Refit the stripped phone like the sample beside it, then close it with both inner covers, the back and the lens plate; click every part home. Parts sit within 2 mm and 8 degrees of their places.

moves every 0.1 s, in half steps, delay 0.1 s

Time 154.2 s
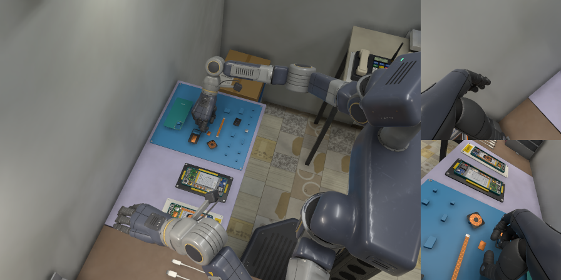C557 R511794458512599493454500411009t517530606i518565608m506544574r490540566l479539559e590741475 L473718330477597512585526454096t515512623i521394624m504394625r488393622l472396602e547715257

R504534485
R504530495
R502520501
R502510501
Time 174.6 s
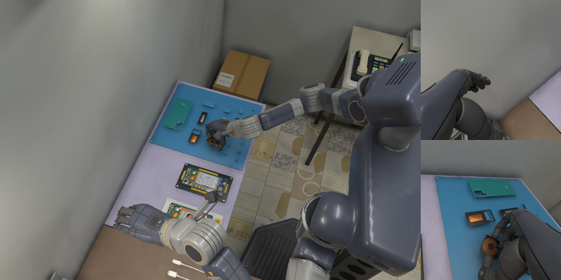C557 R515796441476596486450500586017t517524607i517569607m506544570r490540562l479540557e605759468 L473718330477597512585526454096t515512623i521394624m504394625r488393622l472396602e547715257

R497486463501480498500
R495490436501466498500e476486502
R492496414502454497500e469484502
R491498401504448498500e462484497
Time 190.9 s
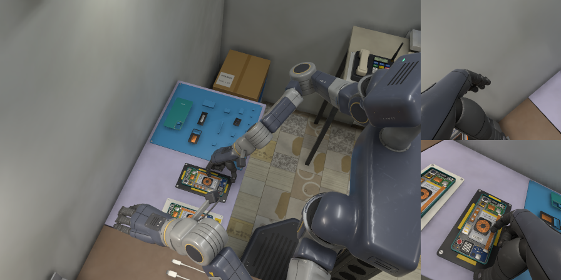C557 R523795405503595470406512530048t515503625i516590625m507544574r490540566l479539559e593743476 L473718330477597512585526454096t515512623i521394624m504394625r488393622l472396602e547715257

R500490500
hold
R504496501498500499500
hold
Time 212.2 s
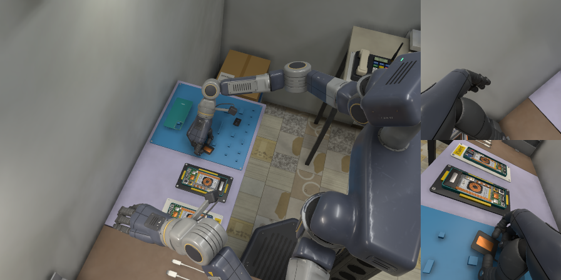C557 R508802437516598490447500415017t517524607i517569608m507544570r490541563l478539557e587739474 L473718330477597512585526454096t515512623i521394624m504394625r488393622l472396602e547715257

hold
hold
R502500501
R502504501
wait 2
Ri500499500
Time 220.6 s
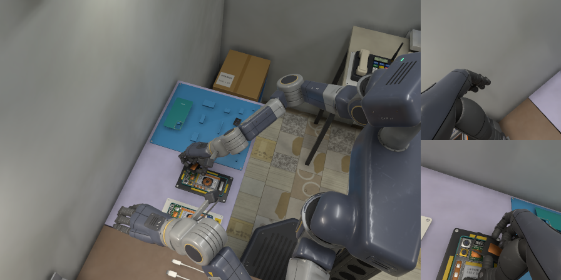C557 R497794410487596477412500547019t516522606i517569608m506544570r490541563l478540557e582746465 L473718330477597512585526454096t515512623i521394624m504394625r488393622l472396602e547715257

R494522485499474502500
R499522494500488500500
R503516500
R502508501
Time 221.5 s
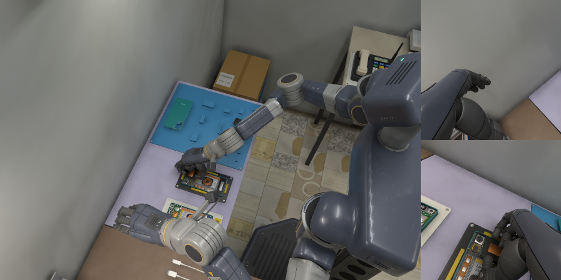C557 R495799406492596474405500532019t516522606i517569608m506544570r490541563l478540557e583746466 L473718330477597512585526454096t515512623i521394624m504394625r488393622l472396602e547715257

R503504500
Rt500501500
Rt500500501i500500499m500500501l501499500
Rt500498500i500503500m500500502r500500502l500500501
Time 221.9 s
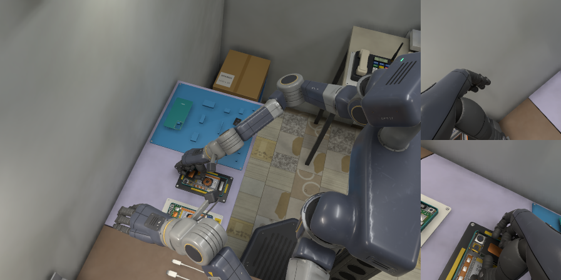C557 R495800406491596474405500532019t516522606i517568608m506544570r490541563l478540557e583746466 L473718330477597512585526454096t515512623i521394624m504394625r488393622l472396602e547715257

Rt500497500i499505500m500500504r500499503l500499503
Rl500500502
hold
Ri500502500
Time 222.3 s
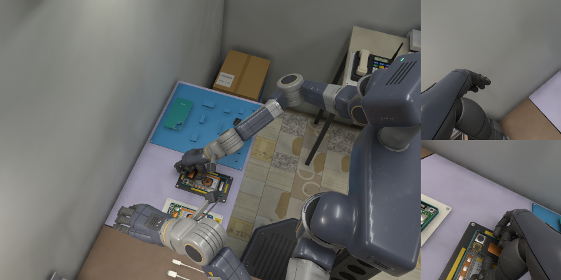C557 R495800406492596474405500532024t516519606i516573607m506544574r490540566l478539559e583746466 L473718330477597512585526454096t515512623i521394624m504394625r488393622l472396602e547715257

R502498501i500501500l500500501
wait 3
R502490501
R506482499
R524474495496498492500
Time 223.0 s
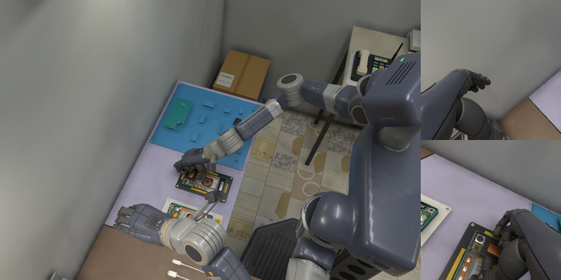C557 R495799406491596474405500532024t516519606i516574607m506544575r490540566l478539560e582746466 L473718330477597512585526454096t515512623i521394624m504394625r488393622l472396602e547715257

R540468490494498485500t499496501i499505500
R547464487494498481500t499490509i499513513e495478514
R545466486494498481500t499487516i499515518e492476511
R528478493t502489515
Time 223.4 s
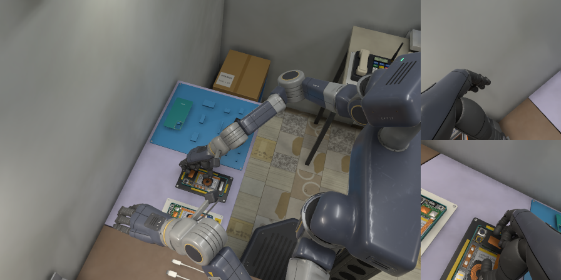C557 R503793404501596471405510531031t516515609i515580612m506544575r490540566l478539560e583743468 L473718330477597512585526454096t515512623i521394624m504394625r488393622l472396602e547715257

R511492498498500496500t501494508
Rt501497503
Rt498499501
R500498503
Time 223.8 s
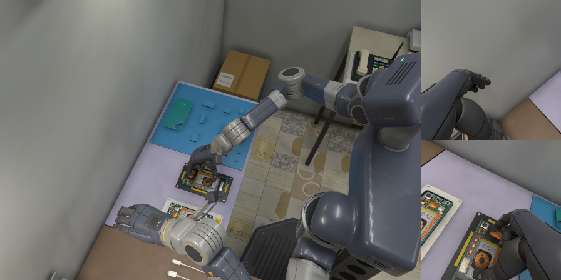C557 R506790403506595469406516530048t517504624i515591625m506544575r490540566l478539560e582742469 L473718330477597512585526454096t515512623i521394624m504394625r488393622l472396602e547715257

R498492516
R496488529
R495492534
R496496529
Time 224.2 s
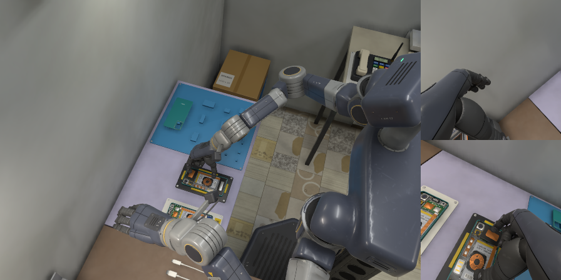C557 R505789406506595469406516530048t515503625i515590625m506544575r490540566l478539560e583741470 L473718330477597512585526454096t515512623i521394624m504394625r488393622l472396602e547715257

R497498518
hold
hold
hold
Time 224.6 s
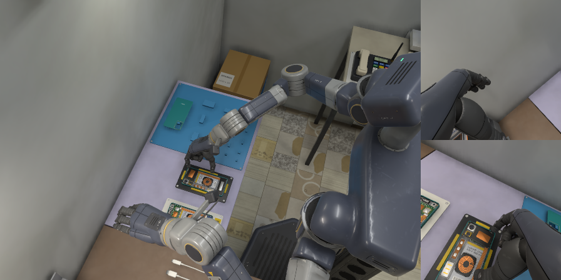C557 R504789410506595469406516530048t515503624i515590625m506544575r490540566l478539560e585741472 L473718330477597512585526454096t515512623i521394624m504394625r488393622l472396602e547715257

R522504494
R541510488e518510506
R546514489e520510507
R540516490
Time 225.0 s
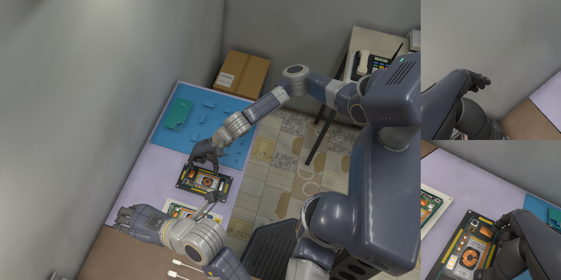C557 R507790409506595469406516530048t515503624i515590625m506544575r490540566l478539560e587742473 L473718330477597512585526454096t515512623i521394624m504394625r488393622l472396602e547715257

R525510493
hold
hold
hold
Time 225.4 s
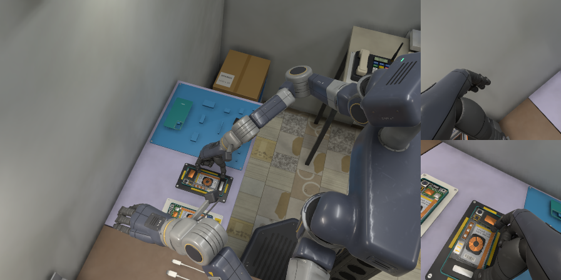C557 R513792407506595469406516530048t515503624i515590625m506544575r490540566l478539560e590744473 L473718330477597512585526454096t515512623i521394624m504394625r488393622l472396602e547715257

R502506501
R502512501
R504510501
R504506501
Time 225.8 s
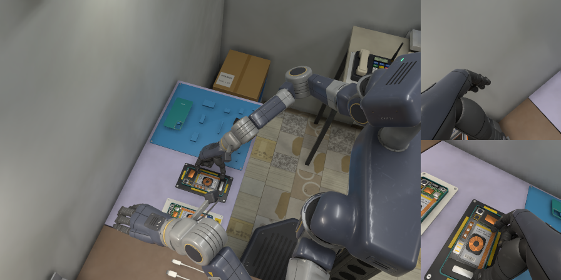C557 R513794407506595469406516530048t515503624i515590625m506544575r490540566l478539560e590744473 L473718330477597512585526454096t515512623i521394624m504394625r488393622l472396602e547715257

hold
hold
R499500502
R496500502
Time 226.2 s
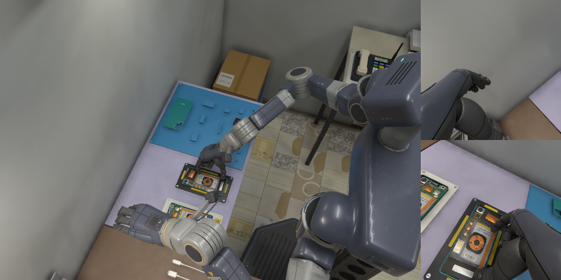C557 R514794407506595469406516530048t515503624i515590625m506544575r490540566l478539560e590745473 L473718330477597512585526454096t515512623i521394624m504394625r488393622l472396602e547715257

R498498503
hold
R502500501
hold
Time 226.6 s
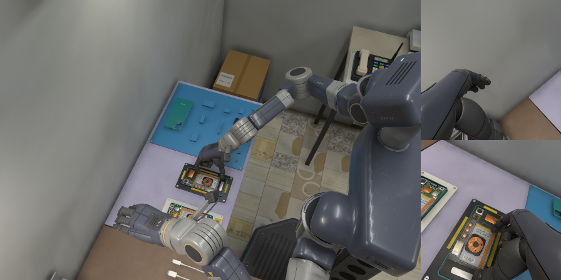C557 R513794407506595469406516530048t515503624i515590626m506544575r490540566l478539560e590745473 L473718330477597512585526454096t515512623i521394624m504394625r488393622l472396602e547715257

hold
hold
hold
R503498500
R501494498
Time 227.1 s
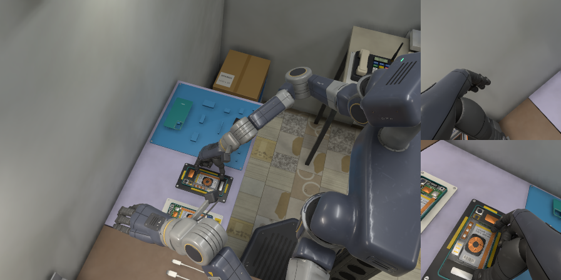C557 R513794407506595469406516530048t515503624i515590626m506544575r490540566l478539560e590745473 L473718330477597512585526454096t515512623i521394624m504394625r488393622l472396602e547715257

R490490490
R478488483
R472494481
R473502483
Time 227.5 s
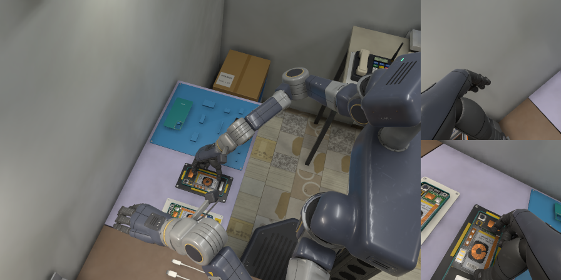C557 R509793405506595469406516530048t515503624i515590625m506544575r490540566l478539560e587744471 L473718330477597512585526454096t515512623i521394624m504394625r488393622l472396602e547715257

R486504489
R498506499e494496498
R504512501
R507518500
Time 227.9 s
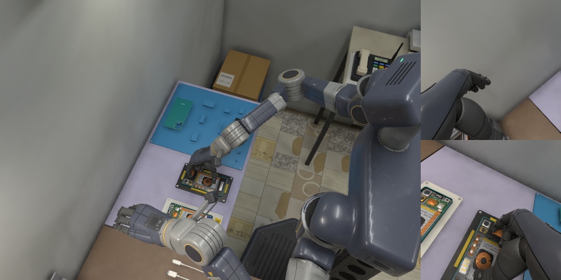C557 R506794403506595469406515530048t515503624i516590625m506544575r490540566l478539560e583743468 L473718330477597512585526454096t515512623i521394624m504394625r488393622l472396602e547715257

R509524502
R510528500i499501500
hold
hold
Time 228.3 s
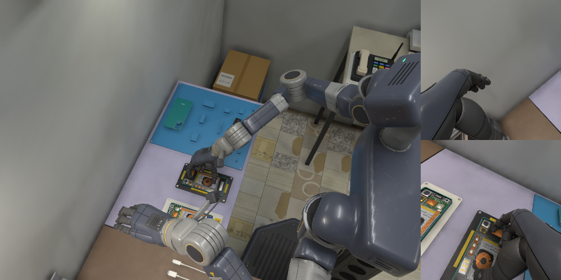C557 R506794403503595469405512530048t515503624i516590625m506544575r490540566l478539560e584744468 L473718330477597512585526454096t515512623i521394624m504394625r488393622l472396602e547715257

R507524500
hold
R507522500i498502500
R506506499
R506490499
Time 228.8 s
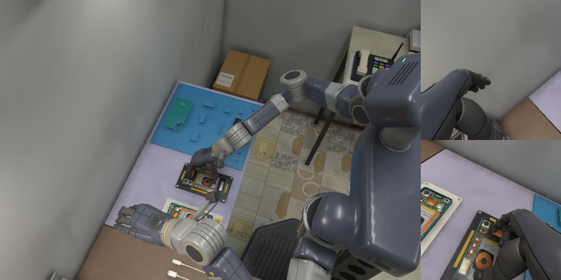C557 R506795403502595470405512530048t515503624i515590625m506544575r490540566l478539560e584745468 L473718330477597512585526454096t515512623i521394624m504394625r488393622l472396602e547715257

R518484496
R537484490500500497500e507494508
R563490482i501499500e519504512
R581494475e527514510
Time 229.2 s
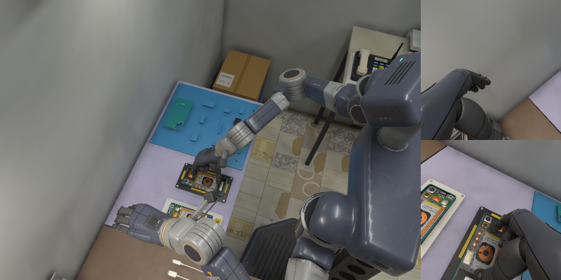C557 R511792401505595470406515530049t515503624i514591625m506544575r490540566l478539560e584744469 L473718330477597512585526454096t515512623i521394624m504394625r488393622l472396602e547715257

R587500473e531520508
R583502475e529520504
R567506480e523518502
R545508486e516512499
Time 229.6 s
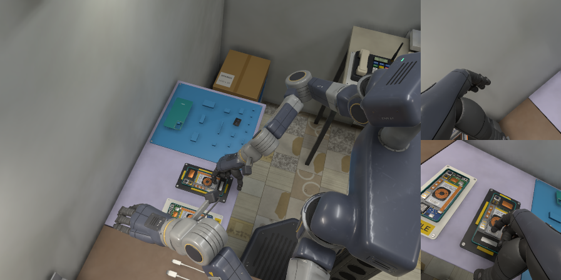C557 R529792395505595469406515530048t515503624i515590625m506544575r490540566l478539560e591748471 L473718330477597512585526454096t515512623i521394624m504394625r488393622l472396602e547715257

R525508493e508508499
R508510499e503504500
R504514501
R507518500
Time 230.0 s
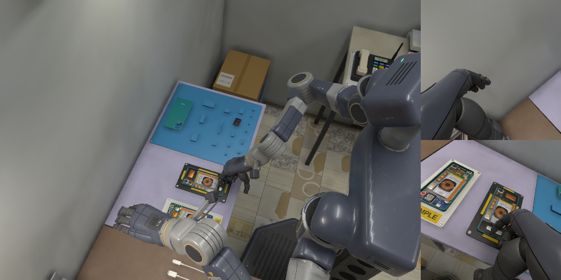C557 R533794394505595469406515530048t515503624i515589625m506544575r490540566l478539560e593750471 L473718330477597512585526454096t515512623i521394624m504394625r488393622l472396602e547715257

R507524500
R507528500
hold
Ri499501501
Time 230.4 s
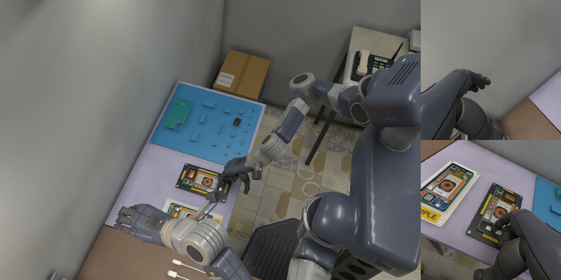C557 R534795394502595470405512530048t515503624i516590625m506544575r490540566l478539560e595751471 L473718330477597512585526454096t515512623i521394624m504394625r488393622l472396602e547715257

hold
Ri499502501
R506522499
R503506500
R500490500
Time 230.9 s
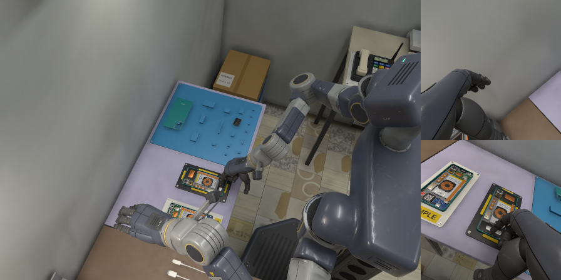C557 R534795394501595470405511530048t515503624i516589626m506544575r490540566l478539560e595751471 L473718330477597512585526454096t515512623i521394624m504394625r488393622l472396602e547715257

R500482500
R502476501i500500499e488486503
R503470500e488484503
R503464500e486484502
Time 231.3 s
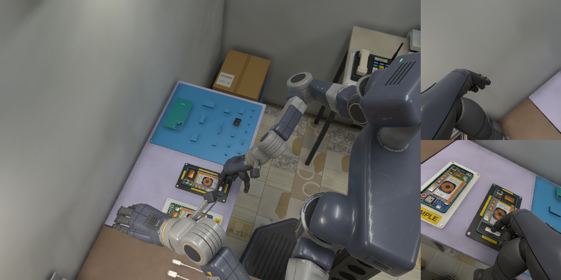C557 R533792394505595470406515530049t515503624i515591626m506544575r490540566l478539560e593749471 L472718330477597512585526454096t515512623i521394624m504394625r488393622l472396602e547715257

R503462500e486484502
R502464501
R502478501
Ri500499500
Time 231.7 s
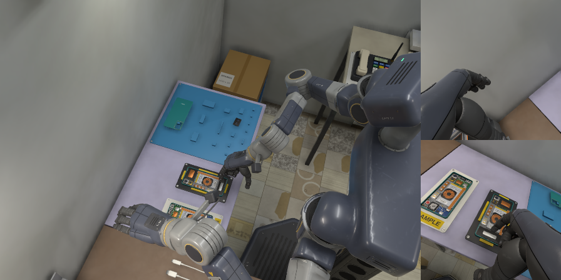C557 R533783394506595469406515530049t515503624i515591625m506544575r490540566l478539560e590746471 L473718330477597512585526454096t515512623i521394624m504394625r488393622l472396602e547715257

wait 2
Rt500499500i500501500
Rt500496500i500505500
Rt500491500i500510500
Rt500487499i500513499
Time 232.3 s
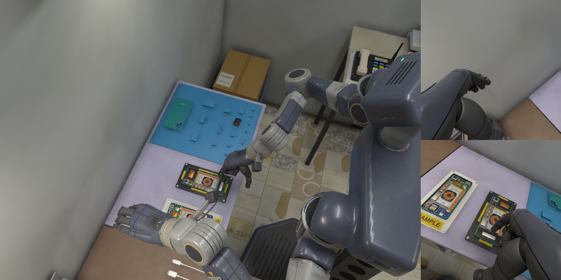C557 R534783394506595469406516530049t515503625i515591625m506544575r490540566l478539560e589746471 L473718330477597512585526454096t515512623i521394624m504394625r488393622l472396602e547715257

Rt500489498i500510498
hold
hold
hold
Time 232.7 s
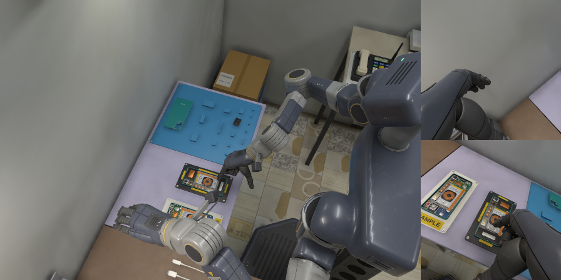C557 R534783394506595469406516530069t515489623i515603625m506544575r490540566l478539560e589746471 L473718330477597512585526454096t515512623i521394624m504394625r488393622l472396602e547715257

hold
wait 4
R491498518t500515502i500492501
R479498539500500503500t500518502i500489501
R466498562t500516501i500491500
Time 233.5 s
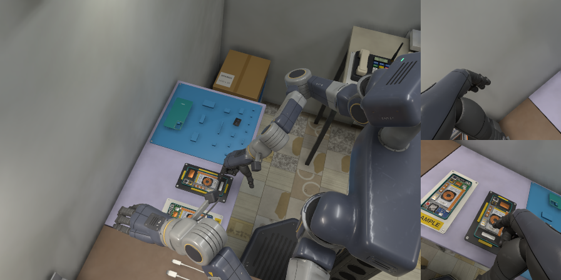C557 R533783395506595469406516530065t515491623i515599626m506544575r490540566l478539560e590746472 L473718330477597512585526454096t515512623i521394624m504394625r488393622l472396602e547715257

R456498579502500504500t500505500e535482533
R446498592501500506500t500504500i500495499e535476533
R442500599501500506500t500505500i500501500m500500499l501500499e533478529
R442500601502500507500t500503500i500500499m499500500l501500500e526480522
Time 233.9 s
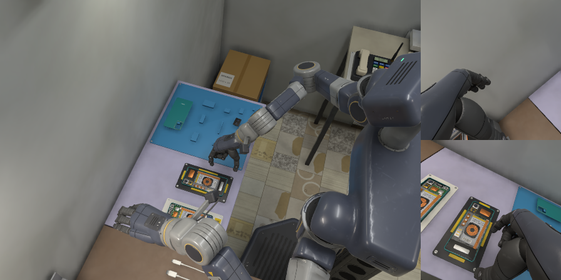C557 R522783412503595470406513530045t515506624i515589626m506544575r490540566l478539560e597742479 L473718330477597512585526454096t515512623i521394624m504394625r488393622l472396602e547715257

R442498601502500507500i500499500e518480519
R442498601501502506500i500497500m500500498r500500499l500500499e510482513
R442498601501502506500i500499500m501500500r500500501l500499500e501484508
R440498600502500507500t500502500i500498500m501500499r500500499l500500499e494484505
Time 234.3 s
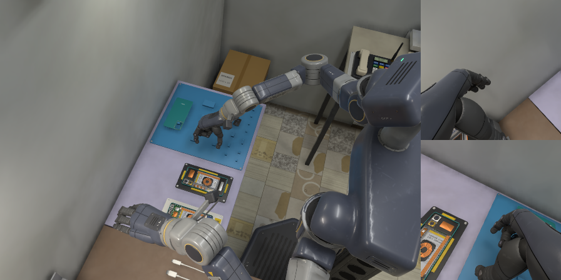C557 R509783434499596471405509531041t515509624i515587626m506544574r490540566l479539560e602737483 L473718330477597512585526454096t515512623i521394624m504394625r488393622l472396602e547715257

R442498599502500507500t500499500m500500501r500500501l500500501e486484502
R442502599502500507500t500502500i500498500m499500500r500500499l500500499
R442506599502500507500t500499500i500499500m500500501r500500501l500500501
R448518591502500507500
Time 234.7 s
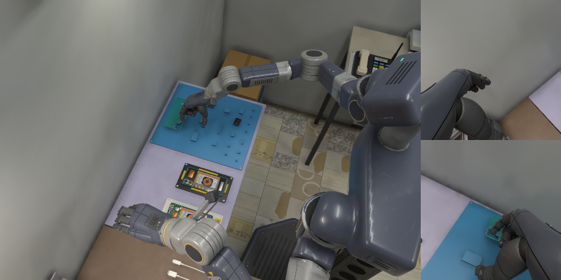C557 R495783457495596472405504531040t515510624i515585626m506544574r490540566l479539559e599734483 L473718330477597512585526454096t515512623i521394624m504394625r488393622l472396602e547715257

R456526579
R466526559502500504500
R479520539
R491510518
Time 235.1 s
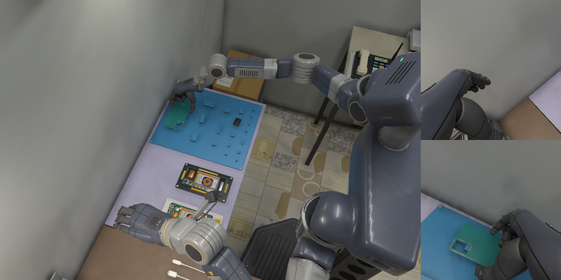C557 R485787474493596473405501530040t515509624i515585626m507544574r490540566l479539560e592735480 L473718330477597512585526454096t515512623i521394624m504394625r488393622l472396602e547715257

hold
hold
hold
R498514499e494500495
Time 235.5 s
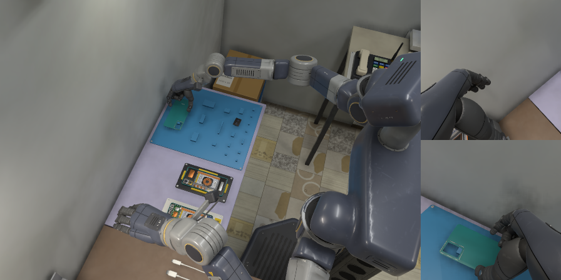C557 R482789477492596474405500530040t515509624i515585626m507544574r490540566l479539560e590735478 L473718330477597512585526454096t515512623i521394624m504394625r488393622l472396602e547715257

R494528498e486504489
R497530498
R503526500
R503518500
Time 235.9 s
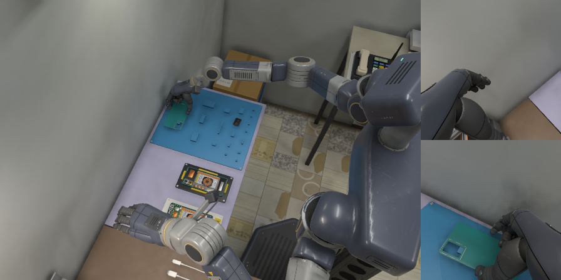C557 R481794477492596474405500530040t515509624i515585626m507544574r490540566l479539560e589736477 L473718330477597512585526454096t515512623i521394624m504394625r488393622l472396602e547715257

R503510500
hold
R503502500
Rt500503500i500496500
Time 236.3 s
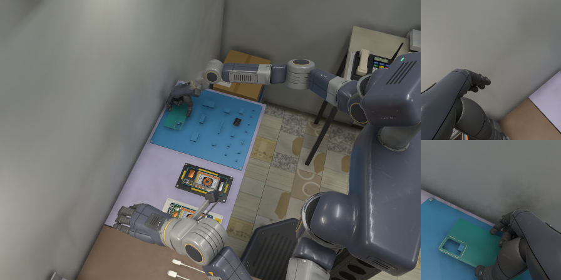C557 R481796477492596474405500530040t515509624i515585626m507544574r490540566l479539560e588738476 L473718330477597512585526454096t515512623i521394624m504394625r488393622l472396602e547715257

Rt500504500
Ri500496500
Rt500504500i500495500
Rt500504500
Rt500504500i500495500
Rt500499500i500495500
Ri500495500
Rt499502500i500497500l500500499
Rt500508499i501493499m500500497r500500497l500500497
R504502501l501500497
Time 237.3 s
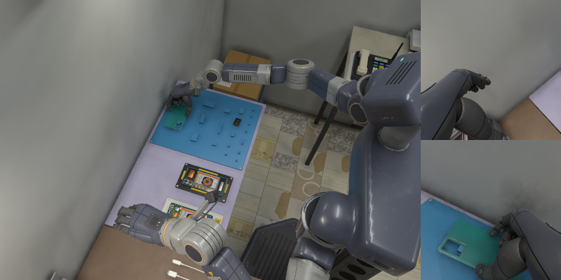C557 R481796477491596474405500530035t515512624i515580626m507544574r490540566l479539560e588738476 L473718330477597512585526454096t515512623i521394624m504394625r488393622l472396602e547715257

R504496501m500500497r500500497
R503488500m500500497r500500497l501501497
R503478500t500506500m500500497r500500497
R503474500m500500497r500500497l500500498
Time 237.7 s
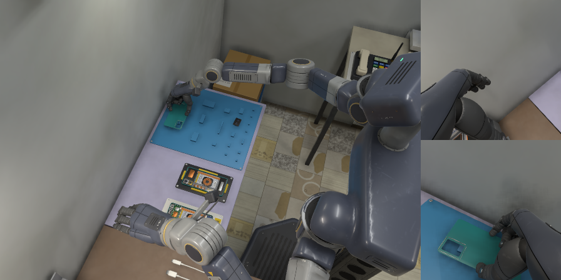C557 R481795477492596474405500530034t515513624i515580625m507544570r490540562l479540556e588737476 L473718330477597512585526454096t515512623i521394624m504394625r488393622l472396602e547715257

R503480500m500500497r500500497l500500498
R503486500
Rm500500497r499501498l500501498
hold
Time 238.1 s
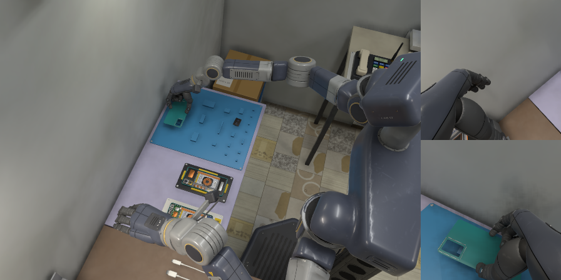C557 R481791477492596474405500530034t515513624i515580625m507544567r491540559l479540553e589736477 L473718330477597512585526454096t515512623i521394624m504394625r488393622l472396602e547715257

hold
R509492482500512500500m500501499r500502499
R518488459500524500500
R527492440500534500500e522514507
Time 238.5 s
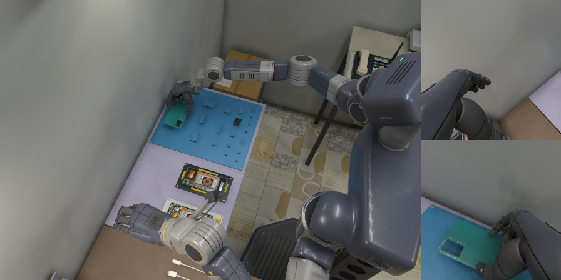C557 R482790474490596474407500536034t515513624i515580625m507544564r490542558l479541552e590736478 L473718330477597512585526454096t515512623i521394624m504394625r488393622l472396602e547715257

R532498427500542500500e517538490
R534500413500552500500e504554471
R540500403500560500500e485552456
R542498394500566500500e464542448
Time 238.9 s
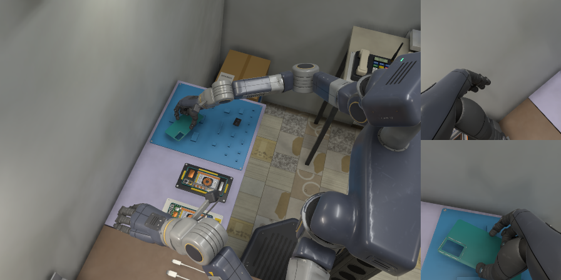C557 R488790460483596478421500561034t515513624i515580625m507545564r490542557l479541552e594743477 L473718330477597512585526454096t515512623i521394624m504394625r488393622l472396602e547715257

R542498389500568500500e445530437
R542500389500566500500e432522424
R544502391500566500500e427516411
R545502389500566497500e425512397
